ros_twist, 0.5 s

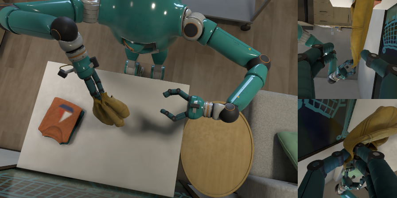R 485 -65 471, 60 39 -70, -64 -29 -71, 0, tips 0 -3 143, 12 5 148, -12 1 147. L 447 169 355, -4 -96 -26, 100 -4 -1, 49, tips 0 34 145, 12 -33 147, -12 -33 147. Base. Camera 615 136 1179, -20 -4 -98, -17 99 -1

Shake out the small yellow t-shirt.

right_twist: {linear: {x: 0.021, y: -0.009, z: -0.001}, angular: {x: -0.05, y: -0.12, z: -0.36}}
right_gripper: {position: 0.001}
right_thumb: {thumb_x: 0.000, thumb_y: 0.000, thumb_z: 0.000}
right_index: {index_x: 0.000, index_y: 0.000, index_z: 0.000}
right_middle: {middle_x: 0.000, middle_y: 0.000, middle_z: 0.000}
left_twist: {linear: {x: 0.005, y: 0.003, z: 0.000}, angular: {x: 0.00, y: 0.00, z: 0.13}}
left_gripper: {position: 0.049}
left_thumb: {thumb_x: 0.000, thumb_y: 0.000, thumb_z: 0.000}
left_index: {index_x: 0.000, index_y: 0.000, index_z: 0.000}
left_middle: {middle_x: 0.000, middle_y: 0.000, middle_z: 0.000}
cmd_vel: {linear: {x: 0.000, y: 0.000}, angular: {z: 0.000}}
